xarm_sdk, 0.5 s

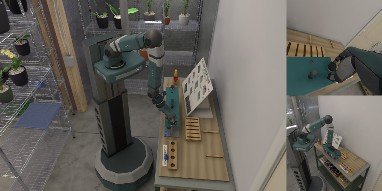R 468 137 141, 2 14 -99, 100 9 3, 22, tips 15 22 124, 15 76 126, 6 43 74. Base. Camera 1232 -623 1236, -63 45 -63, 60 80 -3
arm.set_servo_cartesian([468.0, 137.0, 140.8, 178.3, -8.1, 95.6])
arm.set_gripper_position(199)
arm.move_thumb(15.1, 22.4, 124.1)
arm.move_index(14.7, 76.2, 126.0)
arm.move_middle(6.3, 43.4, 74.2)
base.move(0.0, 0.0, 0.0)

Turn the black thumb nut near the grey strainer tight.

arm.set_servo_cartesian([483.1, 119.8, 140.8, 178.4, -8.0, 93.0])
arm.set_gripper_position(155)
arm.move_thumb(15.3, 22.6, 124.1)
arm.move_index(15.5, 65.0, 123.8)
arm.move_middle(6.2, 43.6, 73.5)
base.move(-0.1, 0.0, 0.0)
